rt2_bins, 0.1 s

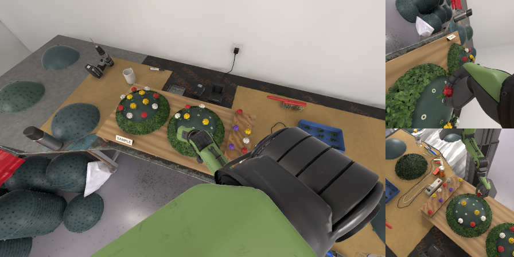R 420 -224 249, 30 -54 -78, 76 64 -15, 23, tips 14 28 124, 24 66 125, 6 67 125, -10 40 64. Head -33 60. Camera 106 -36 940, 42 -27 -87, -54 -84 0

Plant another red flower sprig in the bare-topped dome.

0 142 136 128 126 133 136 198 128 128 128 128 128 128 128 128 128 128 128 128 128 128
